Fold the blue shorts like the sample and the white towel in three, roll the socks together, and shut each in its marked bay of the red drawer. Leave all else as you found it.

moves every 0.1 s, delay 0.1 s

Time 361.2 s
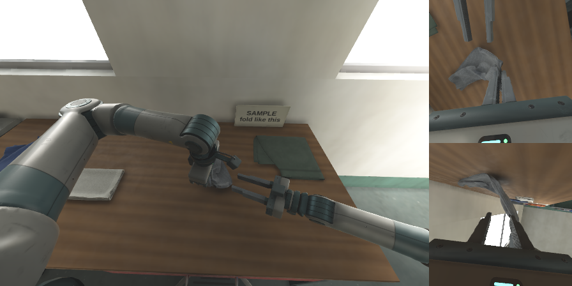C546 R515630325412516546454503411046e646605252 L492626323504599513470513406006e409567340 E502546

R488491484511496502500
R491493488508497501500
hold
hold
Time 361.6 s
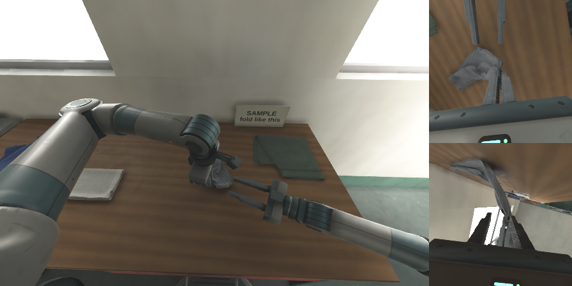C546 R512628321411509544457513410046e645608250 L492626323504599513470513406006e409567340 E502546

R499499498501500501500
R499499499
R499499499
hold
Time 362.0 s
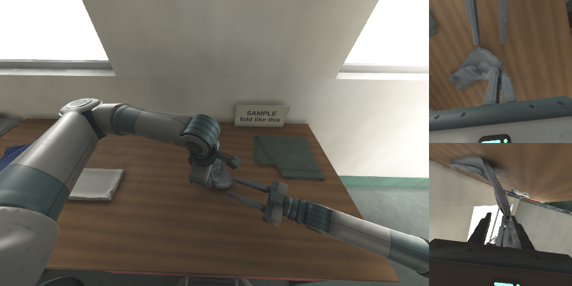C546 R512628321410508544457513410046e644609249 L492626323504599513470513406006e409567340 E502546

hold
hold
hold
R498499499
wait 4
R498500499
R493501501500499500500
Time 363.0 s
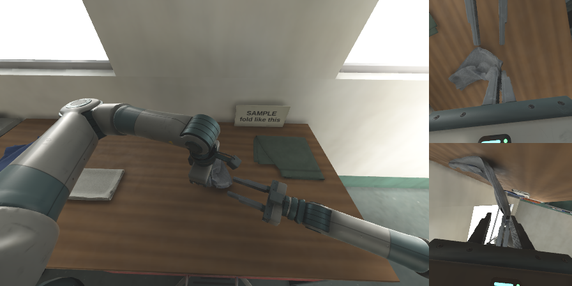C546 R511628321410508544457513410046e644609249 L492626323504599513470513406006e409567340 E502546

R486502503501498500500
R478502506502496500500
R470503508503494499500
R464504508504493499500
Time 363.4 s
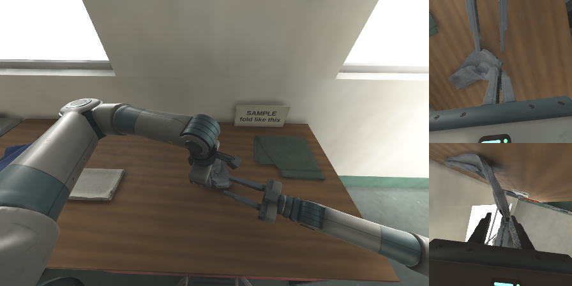C546 R506629323409507541461514409046e641611256 L492626323504599513470513406006e409567340 E502546

R461505508504492498500
R461504506504492498500
R464504505504493497500
R470503503504494497500
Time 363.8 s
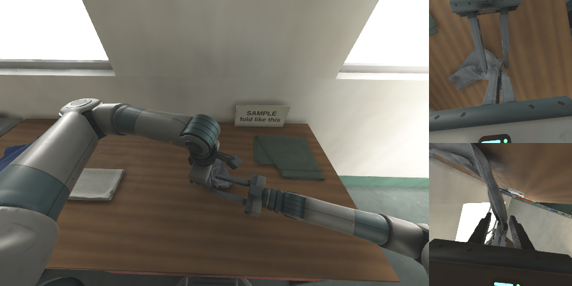C546 R493631326406507533469519407046e634614270 L492626323504599513470513406006e410567340 E502546

R478502502503495498500
hold
R495500500
hold
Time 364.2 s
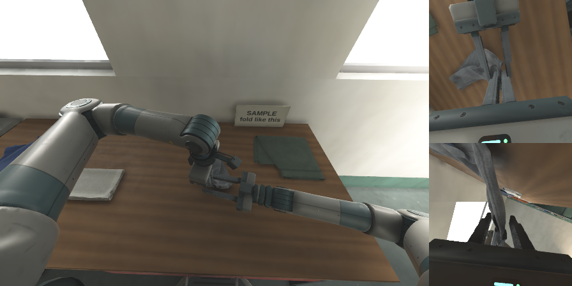C546 R488631327405508529473522406046e630613277 L492626323504599513470513406006e410567340 E502546

hold
hold
R499499499500500499460
R499499499500500499460
R499499499500500500465
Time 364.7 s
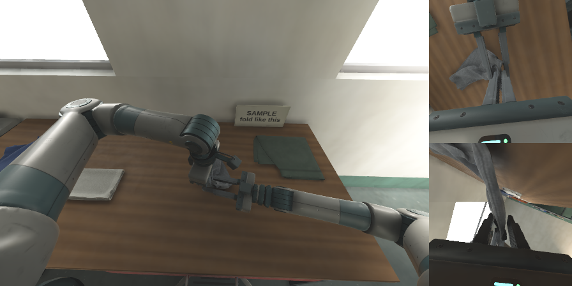C546 R488631327405509529474522406005e631613277 L492626323504599513470513406007e410567340 E502546

hold
hold
hold
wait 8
L499500498500500500523
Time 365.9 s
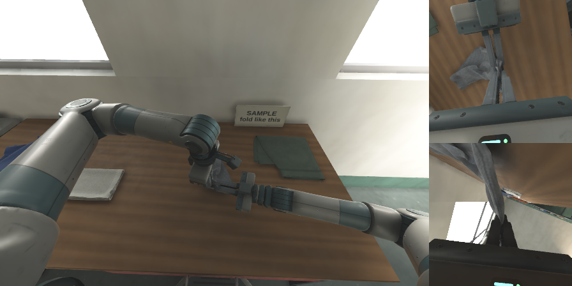C546 R488631326405508529473522406004e630613277 L492626323504599513470514406007e410567340 E502546

hold
hold
L500499499
hold
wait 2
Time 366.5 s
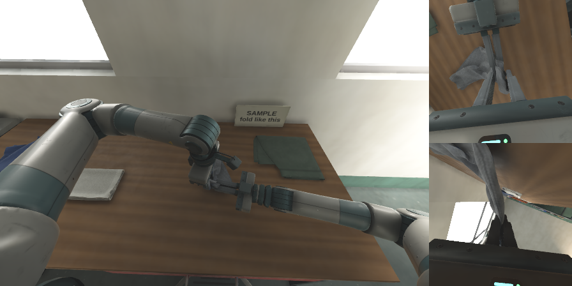C546 R488631327405508529473522406004e630613277 L492626323504599513470513406030e410567340 E502546

hold
L499492499500500500540
L498483499500500499540
L496472500500500498540
L492467500499499496512
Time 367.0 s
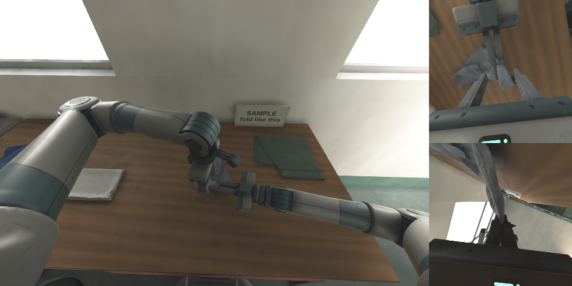C546 R488631327405508529473522406004e630613277 L492622323504599513470514406077e409565340 E502546

L485468503497498492500
L477473505495496488500
L468480507493495485500
L463485508493495484500
